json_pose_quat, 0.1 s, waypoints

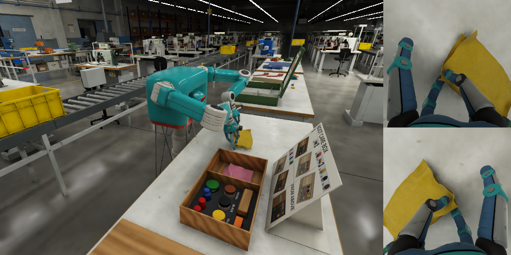R 392 -73 39, 34 7 -94, -93 -15 -34, 0, tips 0 -4 124, 75 0 122, 0 9 124, -76 0 122. L 356 150 38, 33 6 -94, 93 16 33, 0, tips 0 1 125, 76 0 122, 0 -12 125, -75 0 122. Base. Camera 555 -1097 616, -35 83 -43, 92 39 -1
{"right": {"position": [0.392, -0.073, 0.039], "rotation": [0.136, -0.751, 0.637, -0.108], "gripper": 0.000, "thumb": [0.000, -0.004, 0.124], "index": [0.075, 0.000, 0.122], "middle": [0.000, 0.009, 0.124], "ring": [-0.076, 0.000, 0.122]}, "left": {"position": [0.356, 0.150, 0.038], "rotation": [0.109, 0.635, 0.753, 0.129], "gripper": 0.000, "thumb": [0.000, 0.001, 0.125], "index": [0.076, 0.000, 0.122], "middle": [0.000, -0.012, 0.125], "ring": [-0.075, 0.000, 0.122]}, "base": [0.000, 0.000, 0.000]}

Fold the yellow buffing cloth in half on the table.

{"right": {"position": [0.386, -0.073, 0.032], "rotation": [0.137, -0.751, 0.637, -0.108], "gripper": 0.001, "thumb": [0.000, 0.011, 0.115], "middle": [0.000, -0.010, 0.112], "ring": [-0.075, 0.000, 0.122]}, "left": {"position": [0.350, 0.149, 0.030], "rotation": [0.109, 0.635, 0.753, 0.130], "thumb": [0.000, -0.013, 0.116], "middle": [0.000, 0.009, 0.112]}}
